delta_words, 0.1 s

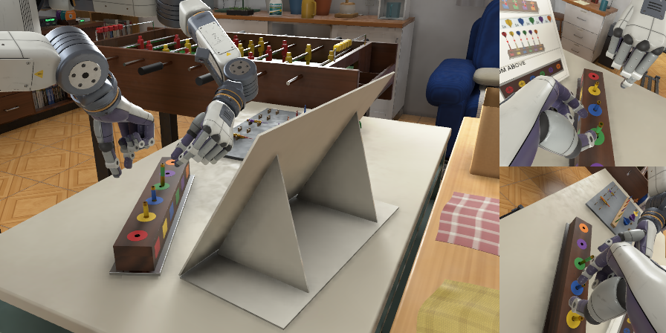R -217 314 738, 0 100 0, 30 0 95, 10, tips 15 29 124, 15 64 125, 6 43 74, -10 40 66, -22 39 60. L -136 340 837, -72 65 -25, -31 2 95, 10, tips 15 -29 124, 15 -65 125, 7 -43 74, -10 -40 66, -22 -39 59. Base. Camera 448, 0 40 92, 100 0 0

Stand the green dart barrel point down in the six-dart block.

R right 0 close 1t500500500i500500500m500500499r500500500l500500500 L left 16 down 16 near 6 close 1t500500500i500500500m500500500r500500500l501500500 B500500500
